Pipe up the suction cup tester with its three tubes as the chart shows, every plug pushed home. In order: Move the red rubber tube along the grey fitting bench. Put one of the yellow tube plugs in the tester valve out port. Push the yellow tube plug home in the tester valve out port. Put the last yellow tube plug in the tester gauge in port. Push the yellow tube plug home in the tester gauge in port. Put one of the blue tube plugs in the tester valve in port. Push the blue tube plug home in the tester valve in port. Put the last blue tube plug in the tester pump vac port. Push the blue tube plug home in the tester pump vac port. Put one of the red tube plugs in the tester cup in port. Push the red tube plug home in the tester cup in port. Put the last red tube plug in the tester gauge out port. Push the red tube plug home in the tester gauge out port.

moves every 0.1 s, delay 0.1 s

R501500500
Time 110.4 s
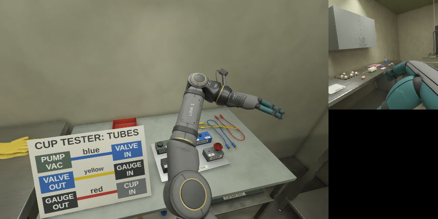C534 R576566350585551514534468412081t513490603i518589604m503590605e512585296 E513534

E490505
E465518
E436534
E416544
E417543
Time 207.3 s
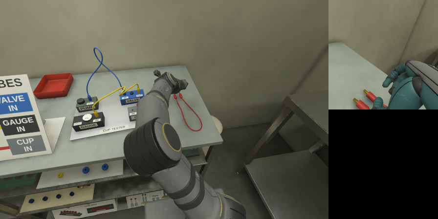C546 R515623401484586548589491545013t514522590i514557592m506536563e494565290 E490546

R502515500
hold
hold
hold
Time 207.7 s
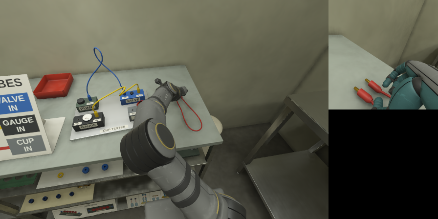C546 R516631401484586548589491545013t514522590i514557592m506536563e492568292 E490546

R499504506499501500500
R497510512498502500500
R495517517497503499500
R494520518497503499500
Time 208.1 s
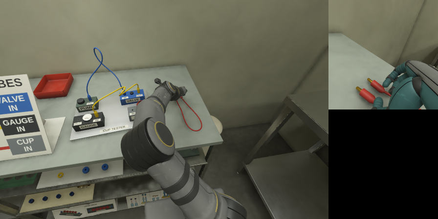C546 R515633404485587547589492544013t514522590i514557592m506536563e492569294 E490546

R496518512
R499514506
R500507501500500500500
hold
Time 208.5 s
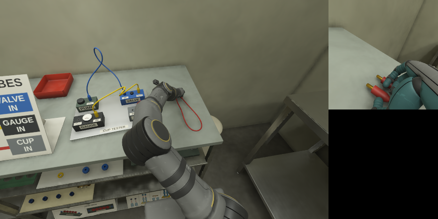C546 R514638408487588546590491542012t514522590i514556591m506536563e490575299 E490546

hold
R501504501i499502501
hold
Rt501502500i500499501
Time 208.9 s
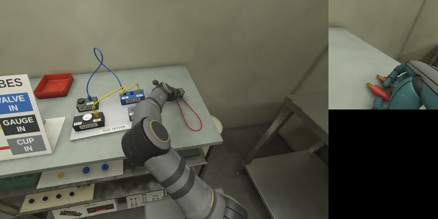C546 R514638408488588546590491542012t514522590i515557591m506536563e490575300 E490546

R500504500t500505500i500496501
hold
R499505500t500503500i500496501
Rt500502500i500496500
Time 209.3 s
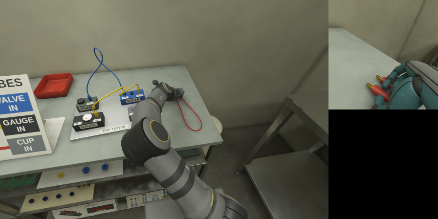C546 R514638408488588546590490542007t514526590i515553591m506536563e490575300 E490546

Ri500496500
Rt500502500
Rt500502500i500497501
Rt501505497i500497498m500500499
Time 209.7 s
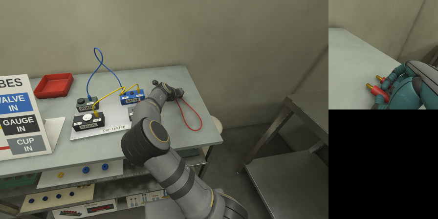C546 R514638408488588546590490542004t514527591i515549591m506536563e490575299 E490546

R501502500t502512493i502491495m500500497
R501500500t503517489i503486491
R501494501m500500497
R501488501t502519489i502485491m500500497
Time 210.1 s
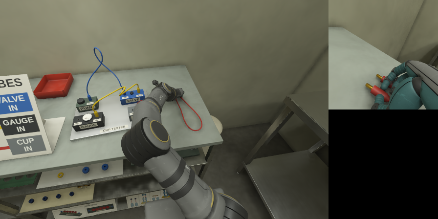C546 R514638407488588545590491542003t514527591i516549590m506536560e490575299 E490546

R500484499t502515492i502488494
R499484497t501510495i501492497m500500497
R499488497t502509495i501493497
Rm500500497
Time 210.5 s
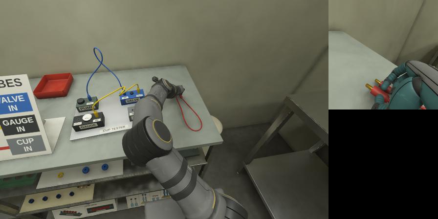C546 R513633407487588545590491542003t514527591i515549591m506537556e491572297 E490546

hold
hold
R498504499501500501500m500501498
R495507497501500503500
